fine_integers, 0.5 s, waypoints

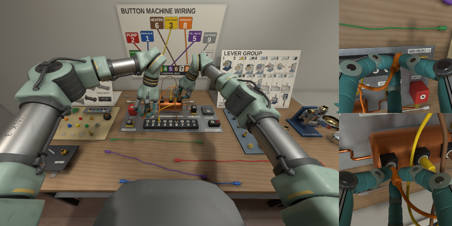R 720 -62 125, 21 31 -93, 49 79 38, 8, tips 0 -13 144, 10 6 145, -9 5 145. L 517 115 165, -15 24 -96, -52 80 29, 9, tips 0 13 144, 9 -7 144, -9 -7 145. Base. Head 0 42. Camera 110 0 547, 73 0 -68, 0 -100 0
71983,-6181,12497,8195,28575,5523,815,0,-1349,14421,1033,630,14476,-921,534,14465,51680,11470,16452,8608,-29064,-4305,886,0,1345,14425,936,-715,14440,-949,-745,14503,0,0,0,13,7409

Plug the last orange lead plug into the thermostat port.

71942,-6154,11798,8172,28526,5519,5,0,-222,13898,-574,-345,13476,684,-442,13466,51744,11475,16468,8600,-29056,-4305,0,-100,941,14226,-566,-309,13635,655,-241,13602,32,-83,-3,15,7409
